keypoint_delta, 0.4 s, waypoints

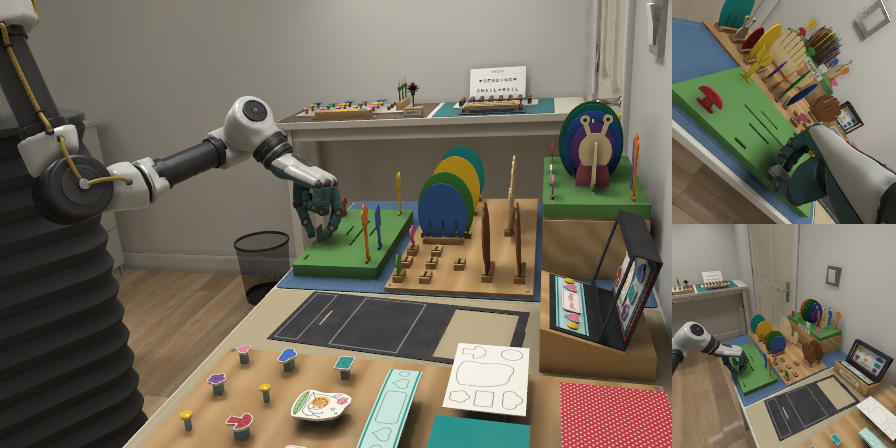R -59 348 1027, 1 98 -22, 97 -6 -23, 12, tips 14 33 124, 23 60 125, 5 60 125, -10 41 59, -21 40 53. Base. Camera 383, -3 31 95, 100 9 0

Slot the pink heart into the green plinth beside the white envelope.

R502474499495500501504500499t500499500i500501500m501500500r500499506l500499505 B500500500
